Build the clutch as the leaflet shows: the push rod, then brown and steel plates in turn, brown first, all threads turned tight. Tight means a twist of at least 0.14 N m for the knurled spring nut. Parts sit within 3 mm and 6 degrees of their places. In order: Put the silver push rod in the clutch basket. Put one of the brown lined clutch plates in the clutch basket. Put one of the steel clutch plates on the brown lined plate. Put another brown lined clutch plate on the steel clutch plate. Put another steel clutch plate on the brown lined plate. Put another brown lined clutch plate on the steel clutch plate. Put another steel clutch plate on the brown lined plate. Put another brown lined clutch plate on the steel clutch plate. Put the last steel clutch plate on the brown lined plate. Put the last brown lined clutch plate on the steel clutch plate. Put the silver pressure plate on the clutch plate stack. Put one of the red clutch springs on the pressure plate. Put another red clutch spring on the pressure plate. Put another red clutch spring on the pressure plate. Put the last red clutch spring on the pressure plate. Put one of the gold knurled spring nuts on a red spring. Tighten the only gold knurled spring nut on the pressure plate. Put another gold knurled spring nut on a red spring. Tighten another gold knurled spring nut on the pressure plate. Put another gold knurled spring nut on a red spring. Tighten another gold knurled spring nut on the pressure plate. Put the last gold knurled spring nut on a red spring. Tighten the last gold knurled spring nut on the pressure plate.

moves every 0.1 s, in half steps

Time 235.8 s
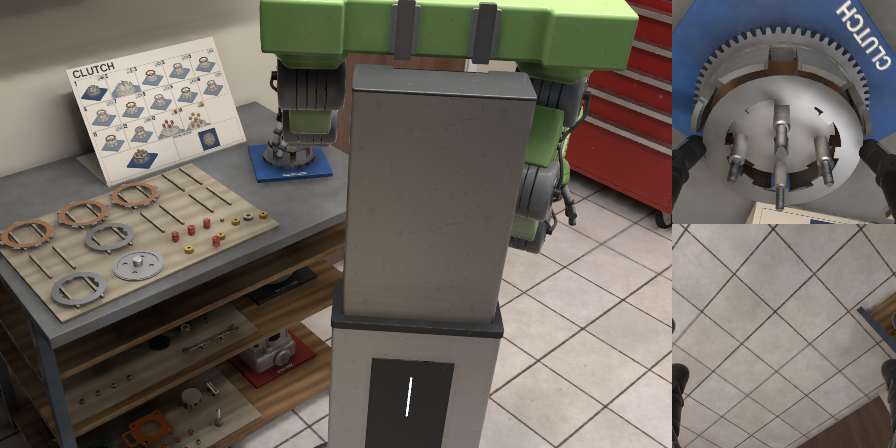C534 R621724598500600500400500507126t518426647i518574647m482574647r482426647e592688531 L481728685486599509447500415126t518598631i518396628m482441646r482559646e491675603

L503506500
L500504500
L498502496
L497500498
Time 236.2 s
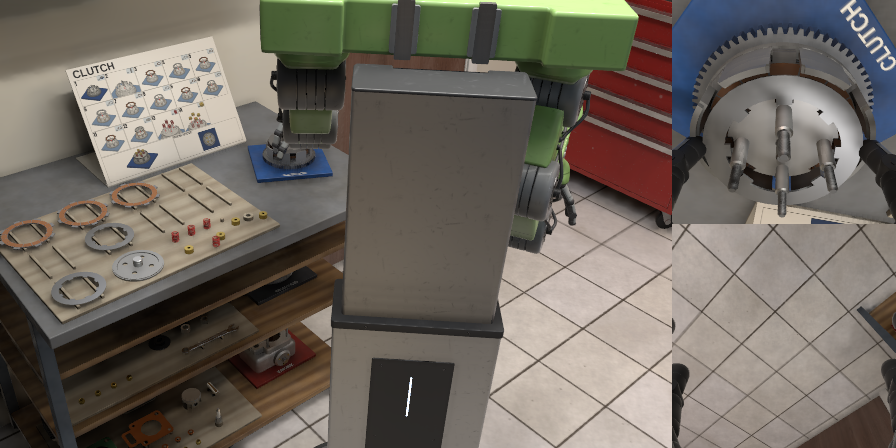C534 R621724598500600500400500507126t518426647i518574647m482574647r482426647e592688532 L481729685485598509447499415126t518598631i518396628m482441646r482559646e492676603

L500502497
hold
L500502497
L498502499500500497500
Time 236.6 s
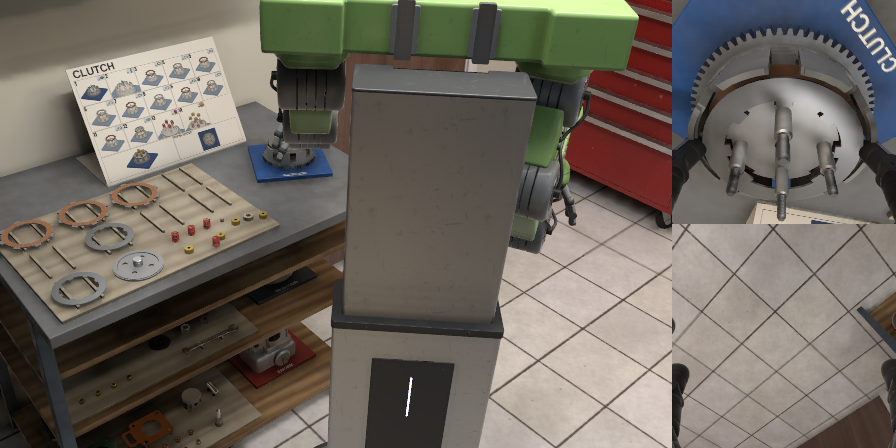C534 R621724598500600500400500507126t518426647i518574647m482574647r482426647e592688532 L481730685485598509447499415126t518598631i518396628m482441646r482559646e492676603

L498502499496500495500
L498500499494500491500
L498500499492500487500
L498496499492500484500
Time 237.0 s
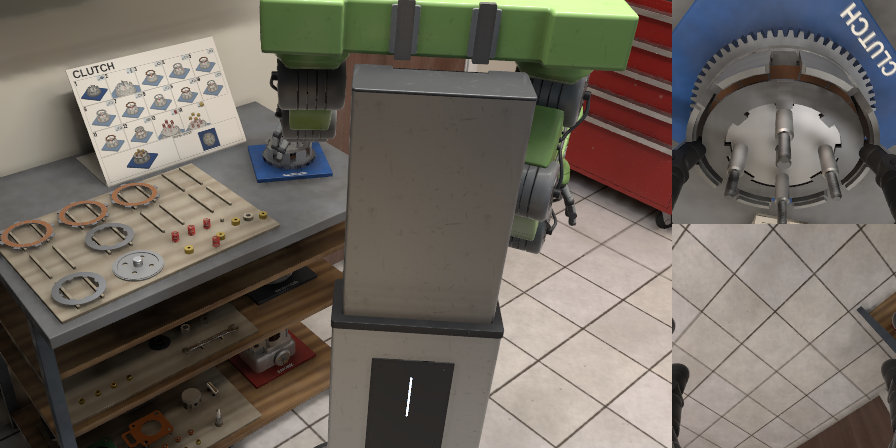C534 R621724598500600500400500507126t518426647i518574647m482574647r482426647e592688532 L481731686492600504447499415126t518598631i518396628m482441646r482559646e490673605

L497496498490500483500
L497500498492500487500
L498504499
L500504497
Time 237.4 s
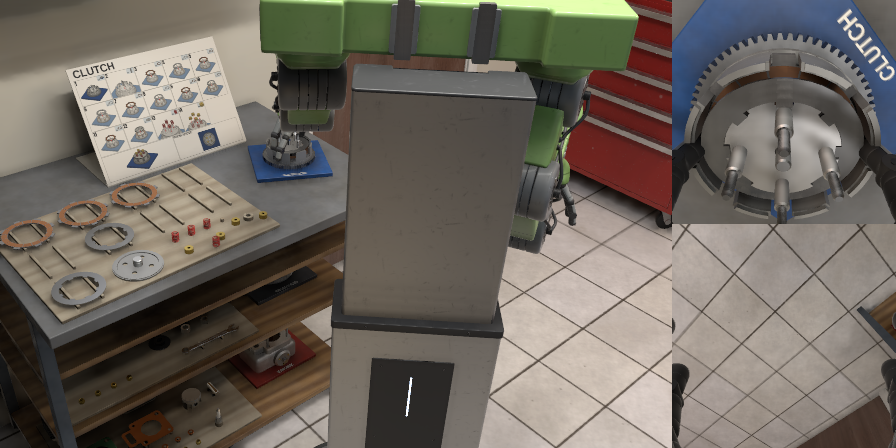C534 R621724598500600500400500507126t518426647i518574647m482574647r482426647e592688532 L481731686499600500447499415126t518598631i518396628m482441646r482559646e487669608

hold
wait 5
L498498496
hold
hold
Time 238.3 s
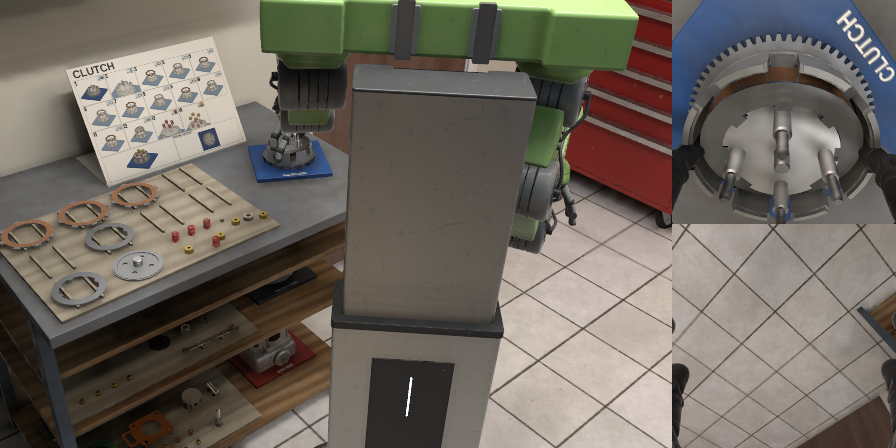C534 R621724598500600500400500507126t518426647i518574647m482574647r482426647e592688532 L481731685499600500447500415126t518598631i518396628m482440646r482559646e487669608

Lm500503500r500498500
Lm500500502r500500502
Lm500504503r500497503
Lr500495503
Lm500505503r500495503
Lr500498502
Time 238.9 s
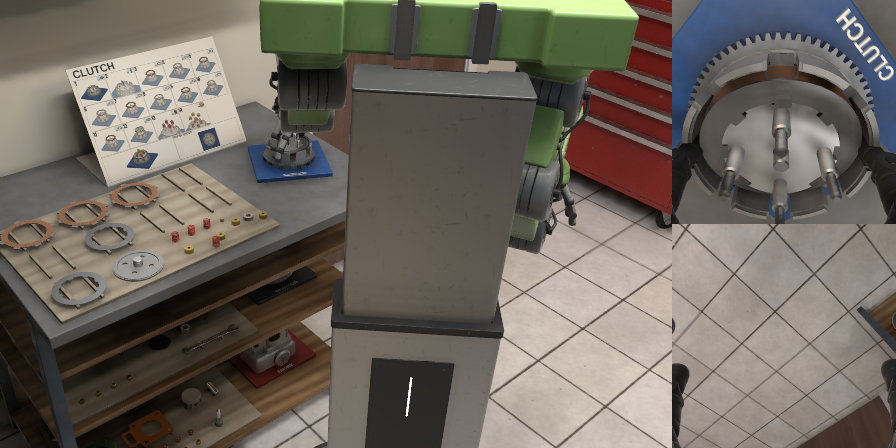C534 R621724598500600500400500507126t518426647i518574647m482574647r482426647e592688532 L480731685499600500447500415126t518598631i518396628m482439649r482559649e487669608

Lm500502502r500501501
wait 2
Lm500487496r500514496
Lm500485495r500515495
Lm500485495r500515495
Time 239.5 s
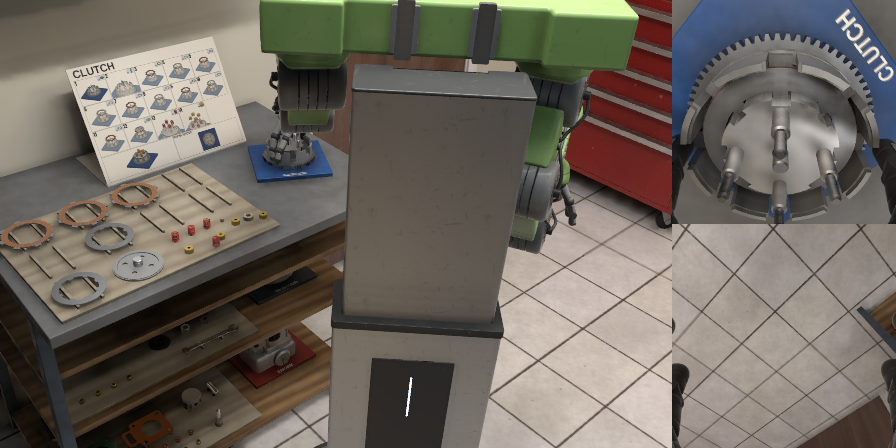C534 R621724598500600500400500507126t518426647i518574647m482574647r482426647e592688532 L480731685499600500447500415126t518598631i518396628m482428647r482572646e487669608

Lm500490497r500507498
Lm500497499r500502500
Lm500500501
Lm500503501
L501498498m500502501
hold
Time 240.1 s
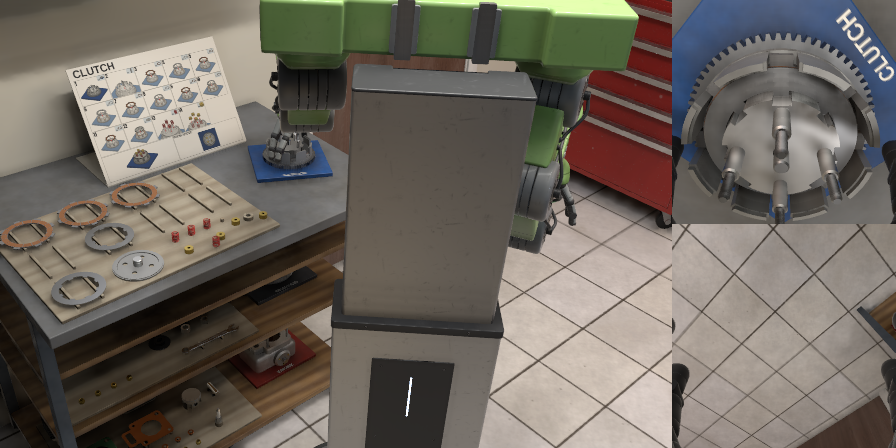C534 R621724598500600500400500507126t518426647i518574647m482574647r482426647e592688532 L480731685499600500447500415126t518598631i518396628m482425646r482575646e487669608

hold
hold
L500478497
L500460497
L500448497
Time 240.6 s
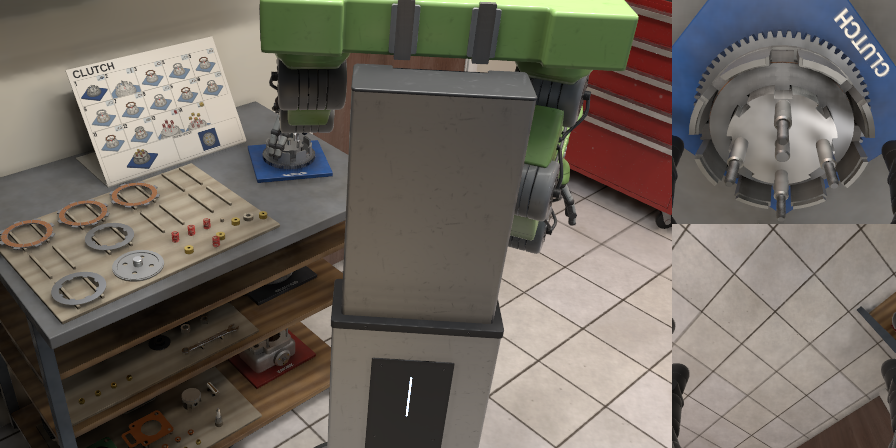C534 R621724598500600500400500507126t518426647i518574647m482574647r482426647e592688532 L480728686499600500447500415126t518598631i518396628m482425646r482575646e487669608

L498446496
L498442496
L491442491500500500500
L466446478500494500500
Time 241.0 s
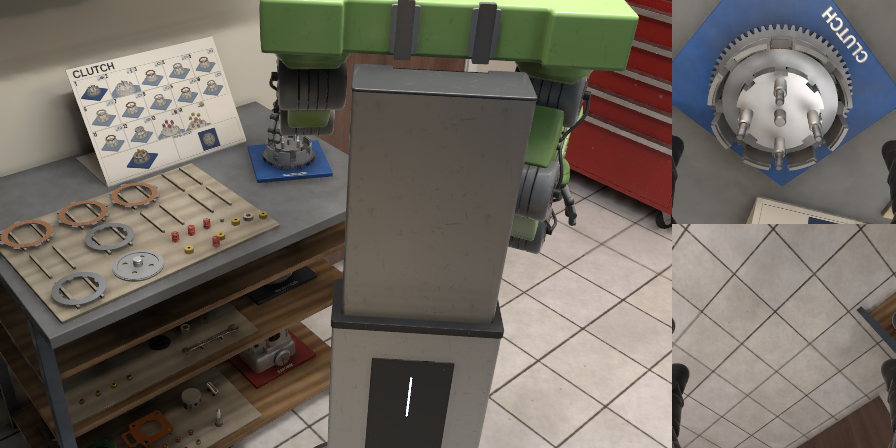C534 R621724598500600500400500507126t518426647i518574647m482574647r482426647e592688532 L480717685499600501447500415126t518598631i518396628m482425646r482575646e487667608

L435452463500490500500
L413468449498486499500
L404480442498484499500
L400490440497484500500
